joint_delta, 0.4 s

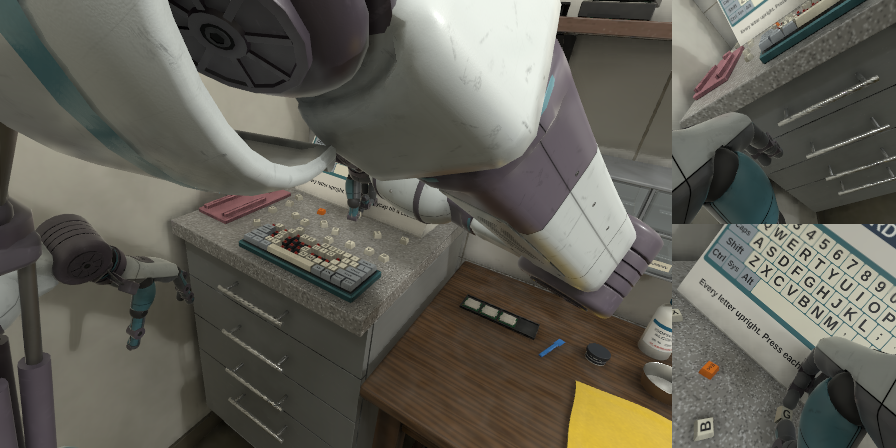R joints 56 35 -65 105 22 -80 67, 681 -82 900, 0 0 -100, 100 -9 0, 4, tips 24 40 133, 27 75 135, 9 54 90. L joints -30 19 -9 137 -5 -60 22, 293 200 783, 2 2 -100, -100 1 -2, 119, tips 22 14 152, 30 -130 154, 6 -130 154. Torso joints 560. Base. Camera -162 -305 1332, 84 28 -47, 35 -93 7

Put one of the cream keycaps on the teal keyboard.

R461486479636436338628499i500500500m500500500 L500500500499500500500500t500500500m500500500 B500500500
